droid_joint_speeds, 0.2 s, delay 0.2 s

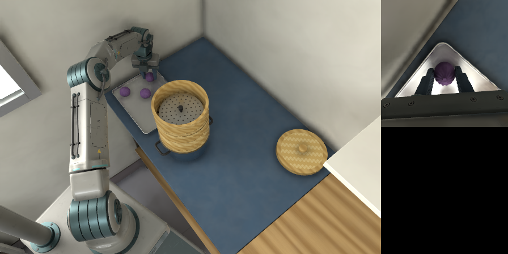R joints -45 68 -29 58 31 61 -11, 632 355 21, 0 -1 -100, 48 -88 0, 39. Torso joints 540. Camera 67 -350 1042, 38 34 -86, 59 -81 -5

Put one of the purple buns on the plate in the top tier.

[-0.06, -0.50, -0.09, 0.53, -0.07, 0.01, -0.18, 0.65, 0.000]
